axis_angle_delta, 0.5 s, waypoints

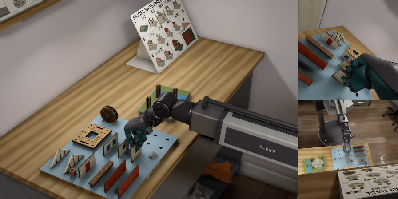R 691 -142 923, -1 0 -100, 96 -27 -1, 0, tips 15 40 122, 23 55 121, 6 54 123, -8 30 72, -17 30 63. Base. Camera 336 1049 1954, 20 -80 -56, -97 -24 -2

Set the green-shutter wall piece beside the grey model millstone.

position: 0.0 0.0 1.1; gripper: 0.0; thumb: 0.2 1.7 -0.8; index: -0.2 -0.8 -0.3; middle: -0.1 -0.9 -0.5; ring: 0.0 -0.1 -0.7; little: 0.0 0.1 -0.5
base: 0.0 0.0 0.0
